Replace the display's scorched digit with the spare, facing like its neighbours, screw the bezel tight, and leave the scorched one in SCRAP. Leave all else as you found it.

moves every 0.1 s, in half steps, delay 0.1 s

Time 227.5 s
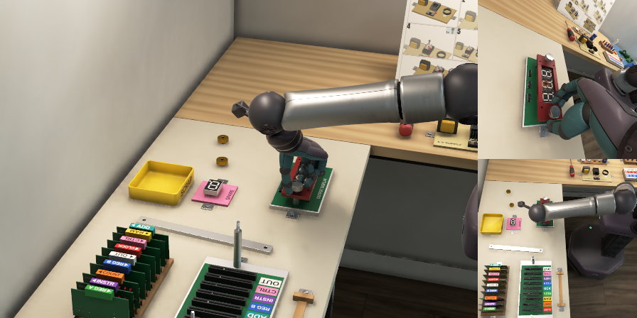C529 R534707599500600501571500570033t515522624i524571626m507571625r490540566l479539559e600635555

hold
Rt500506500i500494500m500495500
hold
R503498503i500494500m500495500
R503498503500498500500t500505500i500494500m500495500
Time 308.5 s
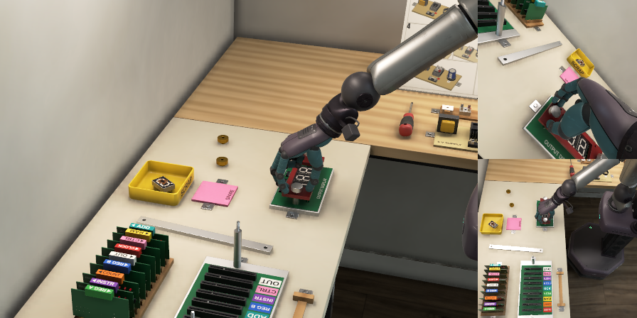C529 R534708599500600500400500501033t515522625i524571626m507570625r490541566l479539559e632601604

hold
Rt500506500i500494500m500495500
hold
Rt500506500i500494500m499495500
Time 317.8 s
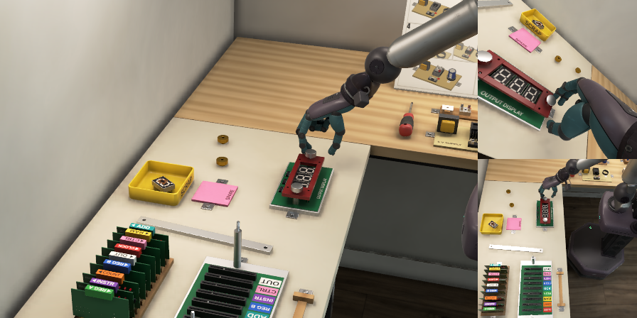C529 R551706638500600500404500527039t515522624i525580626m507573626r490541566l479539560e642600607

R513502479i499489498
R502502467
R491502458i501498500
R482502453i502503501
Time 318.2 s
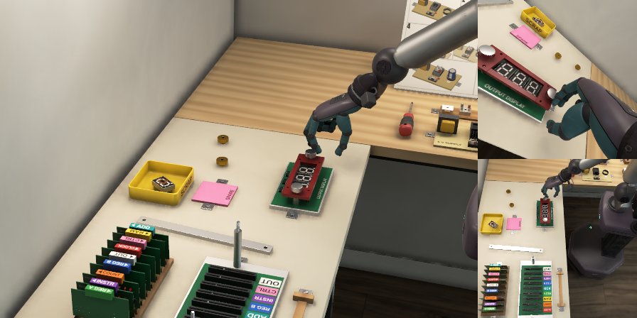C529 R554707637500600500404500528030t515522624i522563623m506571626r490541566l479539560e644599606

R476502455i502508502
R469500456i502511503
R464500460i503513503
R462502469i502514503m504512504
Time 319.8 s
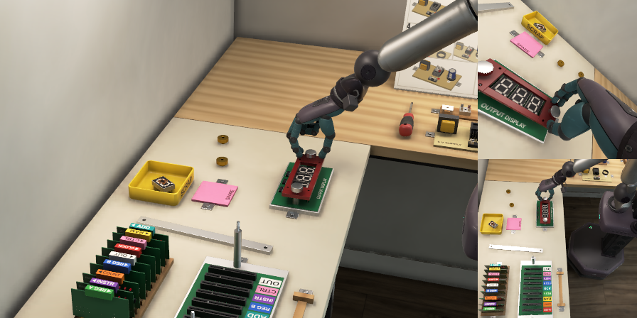C529 R544707635500600500404500527034t515522624i524571626m507572625r490541566l479539560e637600608

R527492496
R536492506
R535496520
R534500529
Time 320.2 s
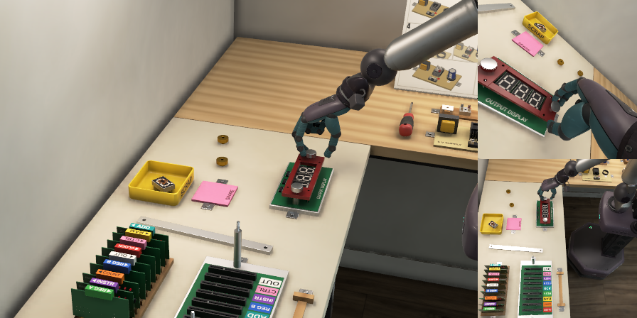C529 R548706634500600500404500527037t515522624i525575626m507573626r490541566l479539560e640600607

R534502526i498492499
R531502513i497488498
R525502495i498485498
R513502479i499487498
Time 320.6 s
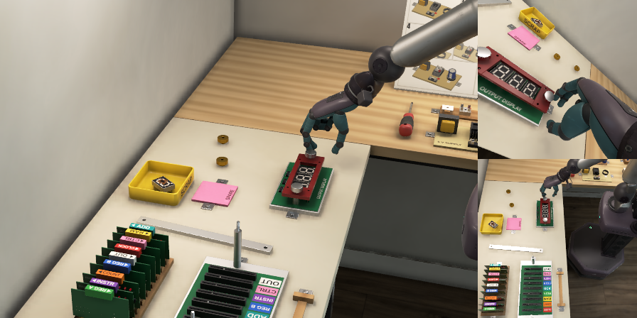C529 R553706638500600500404500528035t515522624i523574626m507571625r490541566l479539560e643600607

R503502469i500492499
R491502458
R483502454i502502501
R476502458i502506501
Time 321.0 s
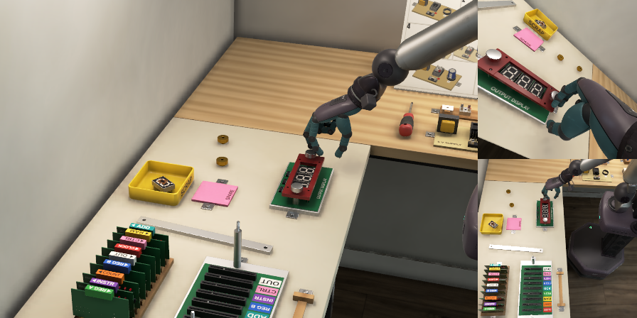C529 R553706634500600500404500528028t515522624i522560623m506570625r490541566l479539560e645599606

R469502456i502509502
R465500461i502510502m503508503
R468504477i501506501m502515505
R478504502m502517506
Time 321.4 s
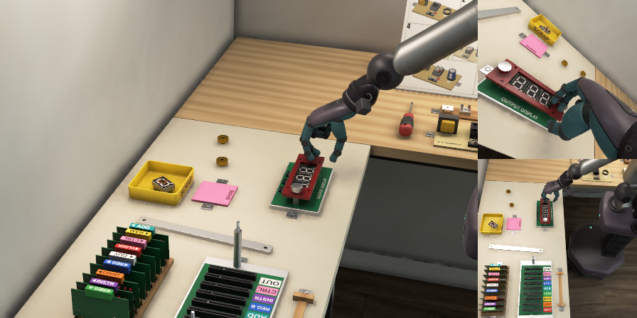C529 R549706628500600500404500528027t515522624i524569625m506559621r490541566l479539560e643599605

R488504520i499501500m501518505
R500500534i499500500m501513503
R512498540m500506501
R520498540m499496499
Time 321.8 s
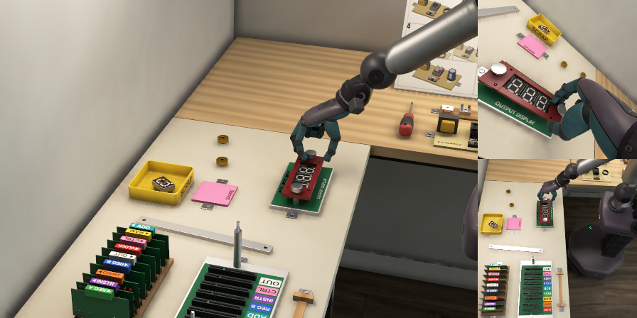C529 R547706631500600500404500527038t515522624i524571625m508579627r490541566l479539560e641600606

R526500541m499492498
R529502538m499492498
R533502530i498492499m499494499
R531504513i497488499m500498500
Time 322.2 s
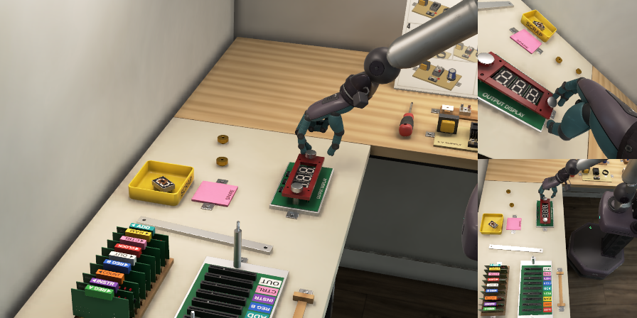C529 R550706637500600500404499527039t515522624i525580626m507572625r490541566l479539560e642600608

R525502495i498486498m500499500
R513502479i499488498
R503502469
R493502459i501499500
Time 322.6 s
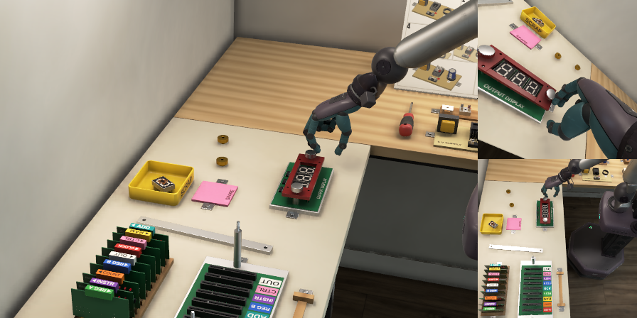C529 R554707637500600500404500528031t515522624i522565624m506571625r490541566l479539560e645599607

R483502454i502503501
R476500455i502507502
R469500456i502510503m501503501
R465500461i502511503m502508503
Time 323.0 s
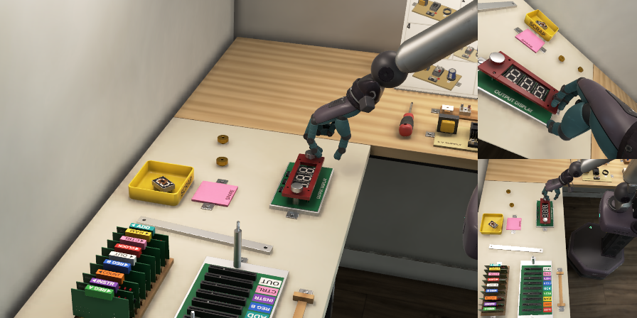C529 R552706632500600500404500529025t515522624i523563624m505561622r490541566l479539560e645599606

R468504480m502514505
R478504502i500501500m502517506
R487502519m502519505
R500502534m501519505
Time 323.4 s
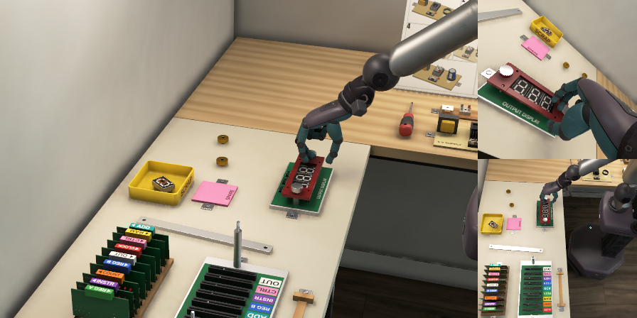C529 R547706627500600500404500527030t515522624i524571626m507563622r490541566l479539560e642600605

R508502545m501518505
R518504547m499509502
R524500542m499498500
R531500537m498491498
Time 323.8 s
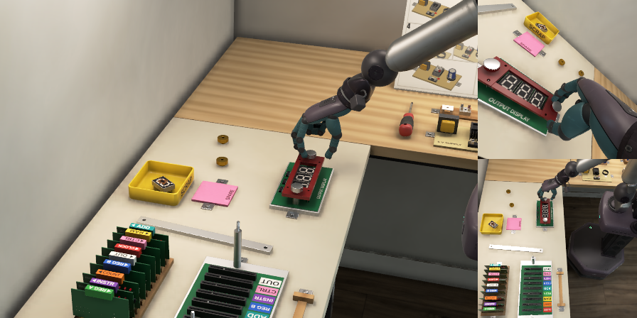C529 R548706634500600500404500527041t515522624i526575626m508582628r490541566l479539560e641600608

R534502529i497493499m499489498
R531502513i497488498
R525502495i498486497
R512500480i499489498
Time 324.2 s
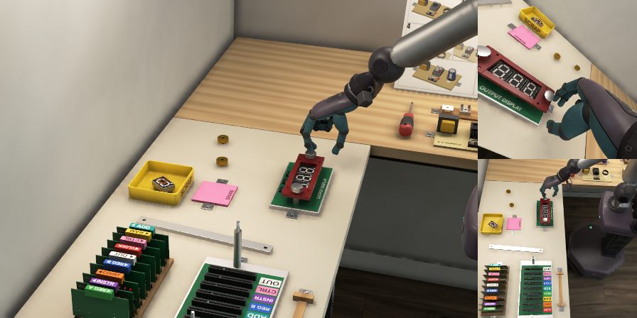C529 R553707639500600500404500528035t515522624i523572625m506572626r490541566l479539560e643600608

R502502467i500496499
R491502458i501500501
R483502454i501504502
R476502455i502508503
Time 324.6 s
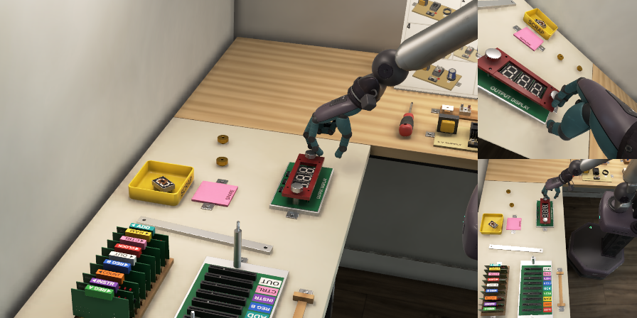C529 R553707634500600500404500528028t515522624i522561623m506571626r490541566l479539560e645599607

R469500456i502511503
R464500460i503513503m502503501
R462500466i503515502m503508502
R471506490i501508501m502514505
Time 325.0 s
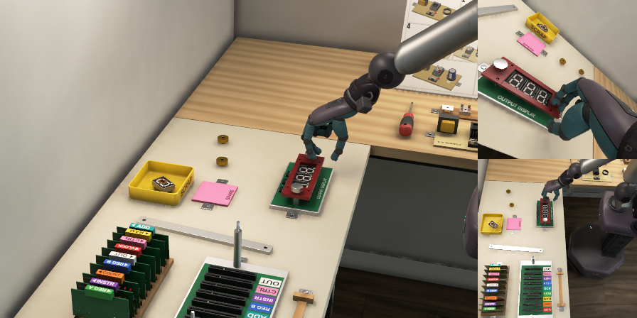C529 R550706629500600500404500529027t515522624i524570626m505558621r490541566l479539560e644599606

R483502514i499500499m503519506
R495502532i499497500m503522507
R504500543m503525507
R512502555i500498500m504528508
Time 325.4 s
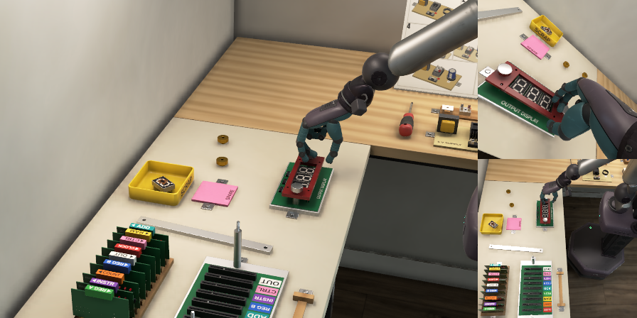C529 R548706628500600500404500526027t515522624i524572626m507557620r490541566l479539560e641600606

R518502563m502531508
R522504567m500532507
R523506569m498533507
R515508550m497536507
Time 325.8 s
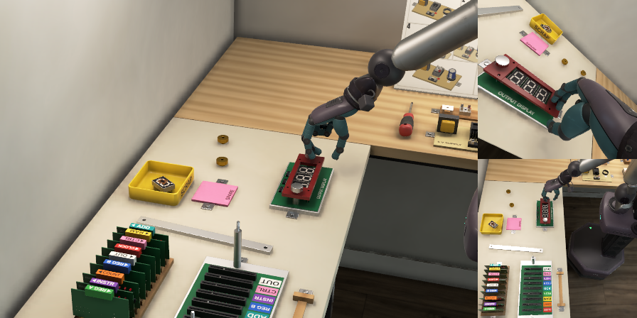C529 R552706632500600499403500524028t515522624i527568625m509562622r490541566l479539560e643600608

R511508532m498534506
R503510497i497510502m497505501
R501502470i498508501m499482498
R494500458i499507501m500477498
